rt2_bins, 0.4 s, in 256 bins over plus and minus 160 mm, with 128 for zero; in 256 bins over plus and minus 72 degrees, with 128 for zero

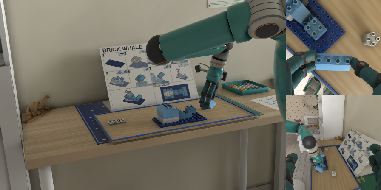R 397 -116 1121, 33 94 -12, 94 -32 6, 126, tips 0 -75 146, 12 74 147, -12 74 147. L 399 181 814, 19 14 -97, 61 -79 0, 57, tips 0 37 145, 12 -38 146, -12 -38 146. Base. Camera -735 942 1228, 89 -38 -27, -41 -91 -5

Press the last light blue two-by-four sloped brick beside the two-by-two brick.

0 128 128 128 128 128 128 0 128 128 128 128 128 128 128 128 128 140 156 139 128 129 181 168 128 128 128 128 128 128 128 128 128 128 128 128
